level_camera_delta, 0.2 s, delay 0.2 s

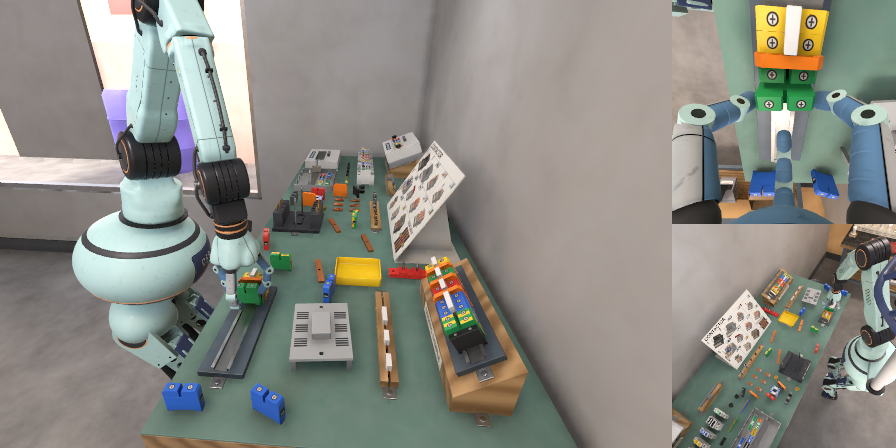R -190 435 553, 1 100 3, 86 1 -51, 54, tips 0 -37 147, 33 20 147, -25 15 146. Base. Camera 1328, 1 44 90, 100 -1 0

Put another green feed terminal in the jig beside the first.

R500502501500504501487t500509498i489490497m503498498
